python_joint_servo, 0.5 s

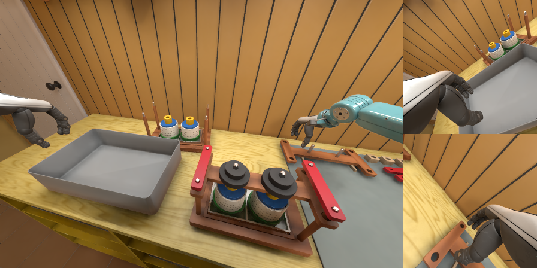R joints 109 73 -100 84 75 -54 29, 592 -504 114, 1 -1 -100, 98 -21 1, 64, tips 15 7 124, 21 86 126, 4 86 125. L joints 142 69 -113 105 90 -68 29, 540 351 255, 1 0 -100, -99 13 -1, 44, tips 15 -18 124, 21 -77 125, 4 -77 125. Torso joints 230. Base. Head -8 36. Camera 188 -12 479, 80 -11 -59, -14 -99 0
right.servo_j([1.897, 1.268, -1.737, 1.463, 1.305, -0.940, 0.506])
right.gripper.move(0.064)
right.move_thumb(0.015, 0.007, 0.124)
right.move_index(0.021, 0.086, 0.126)
right.move_middle(0.004, 0.086, 0.125)
left.servo_j([2.473, 1.201, -1.964, 1.827, 1.570, -1.191, 0.503])
left.gripper.move(0.044)
left.move_thumb(0.015, -0.018, 0.124)
left.move_index(0.021, -0.077, 0.125)
left.move_middle(0.004, -0.077, 0.125)
torso.move(0.230)
base.move(0.000, 0.000, 0.000)
head.move(-0.140, 0.627)

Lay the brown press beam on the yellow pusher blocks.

right.servo_j([1.785, 1.343, -1.704, 1.221, 1.414, -0.831, 0.324])
right.gripper.move(0.065)
left.move_thumb(0.015, -0.017, 0.124)
